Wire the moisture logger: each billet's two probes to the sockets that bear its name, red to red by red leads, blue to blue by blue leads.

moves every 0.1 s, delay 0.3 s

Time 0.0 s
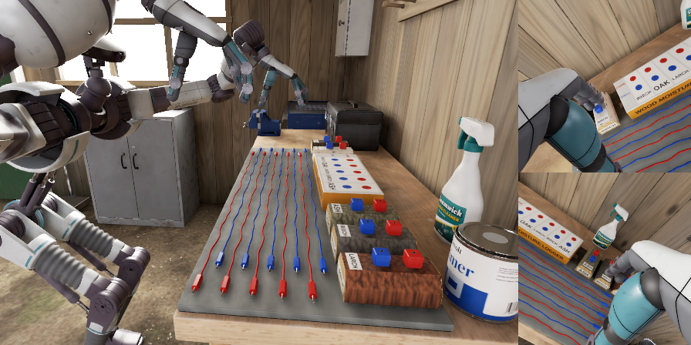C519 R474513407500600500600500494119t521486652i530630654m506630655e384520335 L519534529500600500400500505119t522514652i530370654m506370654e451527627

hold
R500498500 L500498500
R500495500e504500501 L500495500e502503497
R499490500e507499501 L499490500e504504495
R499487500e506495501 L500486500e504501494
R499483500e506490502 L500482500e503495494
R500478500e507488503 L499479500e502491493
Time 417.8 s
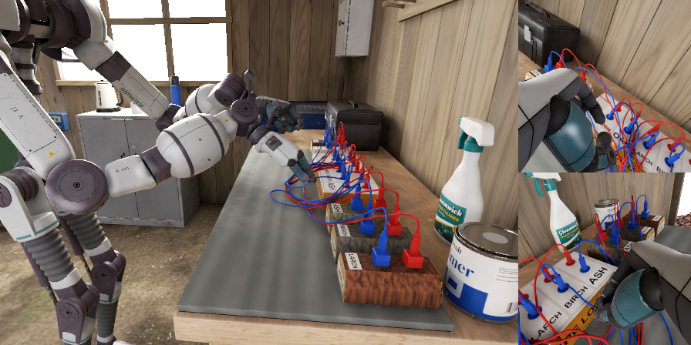C519 R534575455562576518529500404000t523547654i527562655m508554590e399566411 L528552498554564445429500430006t525460633i527423635m508445593e404559586

Rm500500496
R500499500500499500500m500500496
R500496497500495500500m500500496
R501492492500491500500m500500496
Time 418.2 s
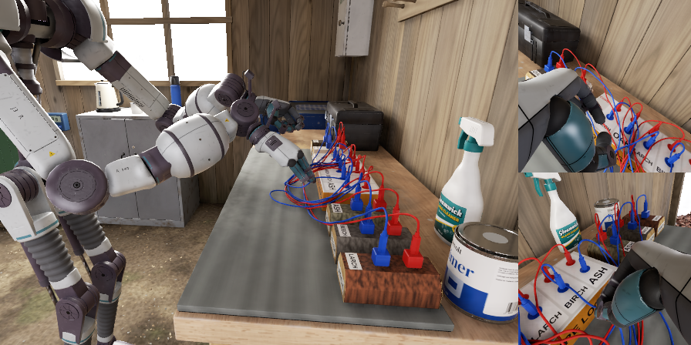C519 R534575455562576518529500404000t522548654i525563655m509554585e399566411 L528553498554564445429500430006t525460633i527423635m508445593e404559586

R503492486500487501500m500501497
R504492481501484501500
R506494476501482500500m500502499e493490458
R509496474500482500500e494486456
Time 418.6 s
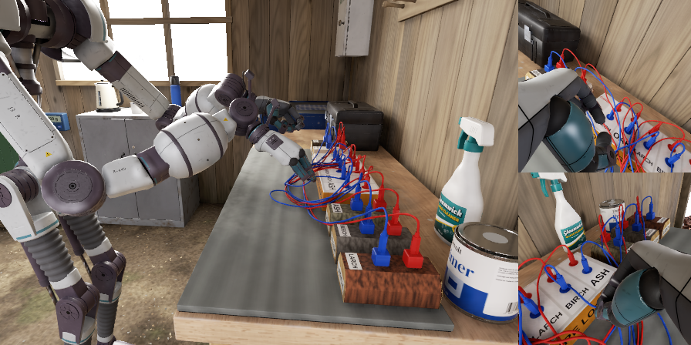C519 R534573453560577524537500407000t522548654i525563655m509554580e398565404 L528553498554564445429500430006t525460633i527423635m508445593e404559586

R510498475500483500500
R509498479501485500500
R505499488501491500500
R502499496
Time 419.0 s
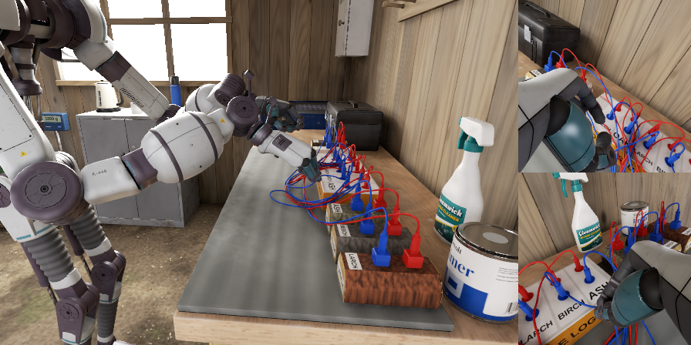C519 R537571444551577537559499420000t522548654i525563655m509556579e396560388 L528552497554564445429500430006t525460633i527423635m508445593e404559586

hold
hold
hold
R499500498
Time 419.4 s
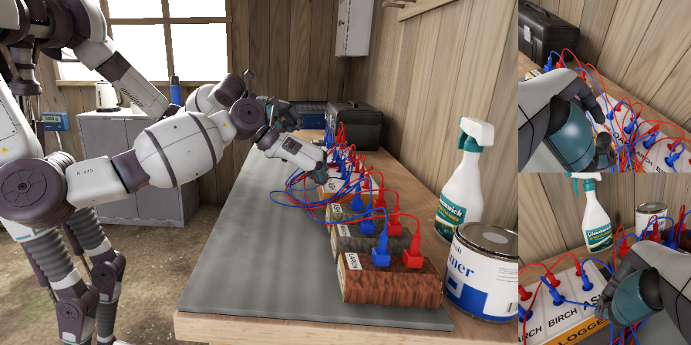C519 R539570440547577543568500427000t522548654i525562654m509556579e395558383 L528553497554564445429500430006t525460633i527423635m508445593e404559586

R497500497
R495500497
R495500496
R495499496
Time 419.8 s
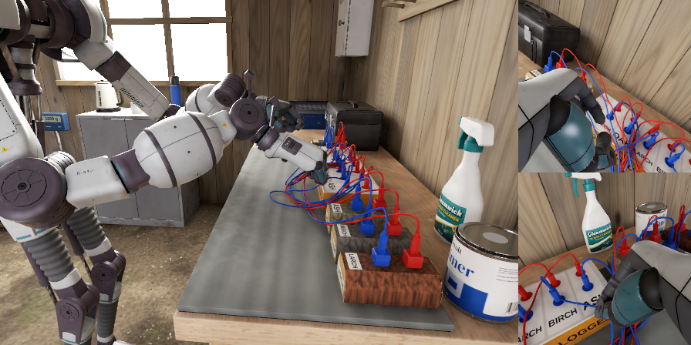C519 R539570439547577543568500426000t522548654i525562654m509556579e394558383 L528553498554564445429500430006t525460633i527423635m508445593e404559586

R495499496
R495500495
R495500495
R496500497
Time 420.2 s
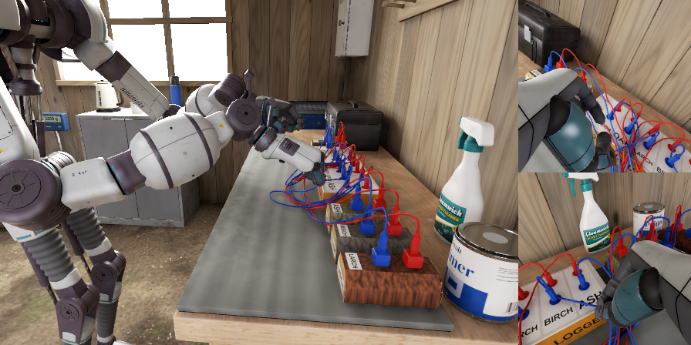C519 R536570438547577543568500426000t522548654i525562654m509556579e393558381 L528553498554564445429500430006t525460633i527423635m508445593e404559586

hold
hold
hold
hold
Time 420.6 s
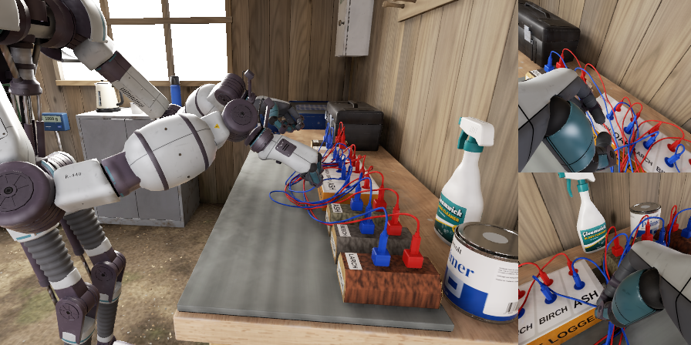C519 R535570437547577543568500426000t522548654i525562654m509556579e391558380 L527552497554564445429500430006t525460633i527423635m508445593e404559586

L505499494
L511498487501500501500
L521497477502500502500e524493476
L529496467503500503500e532489465
L534496461504500504500e537485456
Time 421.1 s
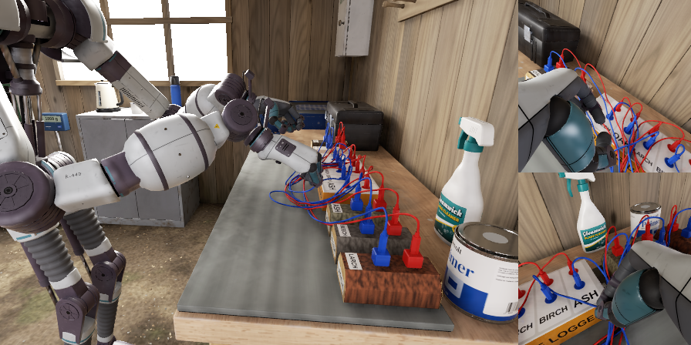C519 R535570437547577543568500426000t522548654i525562654m509556579e391558380 L530552495553565446429500430006t525460633i527423635m508445593e407559583

L536497458505500505500e538482452
L534501460507499507500e537479452
L529504466508499507500e532478455
L519506477506500505500
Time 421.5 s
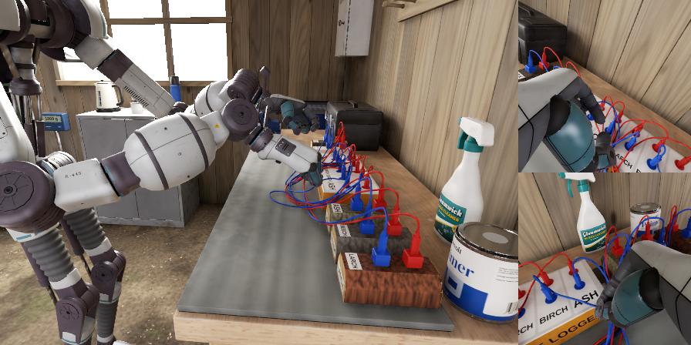C519 R535570437547577543568500426000t522548654i525562654m509556579e391558380 L544551480549571449428499430006t525460633i527423635m508445593e422553566

L510507488503500503500
R499500501 L503507497
hold
hold
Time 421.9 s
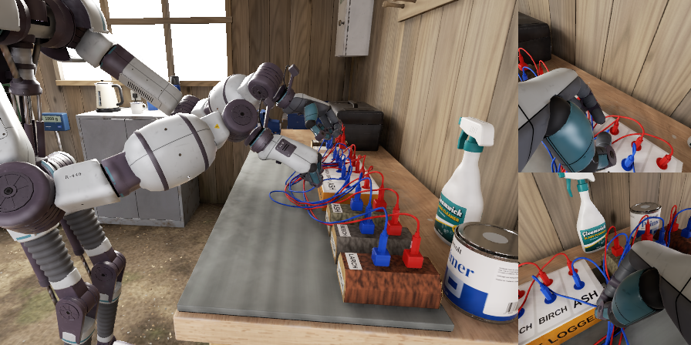C519 R535570436547577543568500426000t522548654i525562654m509556579e391558380 L553553469543578455429500430006t525460633i527423635m508445593e431546552

hold
hold
hold
L501501498
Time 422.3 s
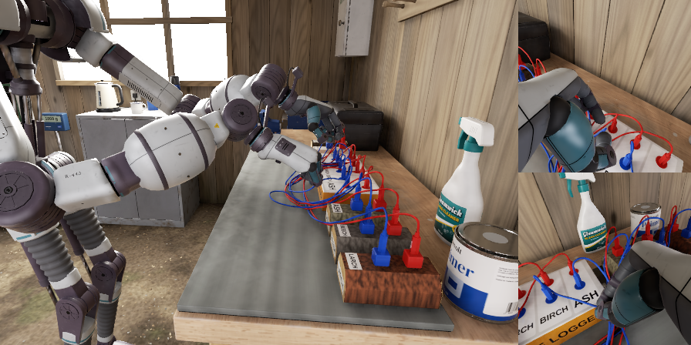C519 R535570437547577543568500426000t522548654i525562654m509556579e391558380 L553554469543579456429499430006t525460633i527423635m508445593e431546551

L501503494501500500500
L501507488
L501511483
L503514481
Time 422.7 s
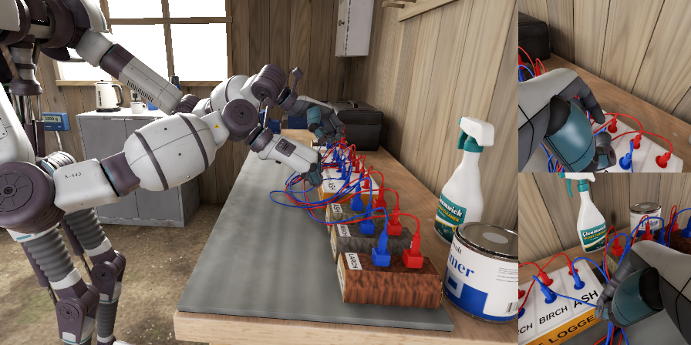C519 R535570437547577543568500426000t522548654i525562654m509556579e391558380 L553555468543579456429500430006t525460633i527423635m508445593e431546550

L504514482
L504511487e502498489
L503509491e502498493
L502505497
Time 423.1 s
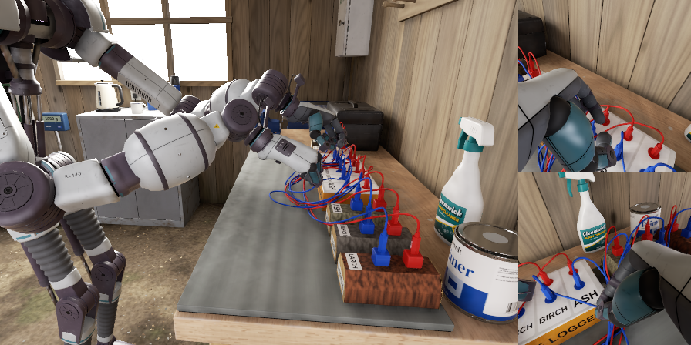C519 R535570437547577543568500426000t522548654i525562654m509556579e391558380 L555560461543579456429500430006t525460633i527423635m508445593e432547544

L500503500500499500500
hold
L500500500
hold
